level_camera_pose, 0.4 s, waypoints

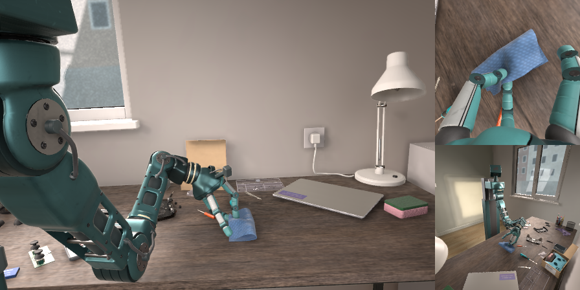R 20 369 761, 55 83 -11, -77 46 -44, 59, tips 0 -10 153, 83 48 147, -6 4 150. Camera 397, -1 21 98, 100 6 0
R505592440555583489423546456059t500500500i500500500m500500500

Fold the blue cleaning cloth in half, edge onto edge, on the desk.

R505592440555583489423546456071t500486498m494503502
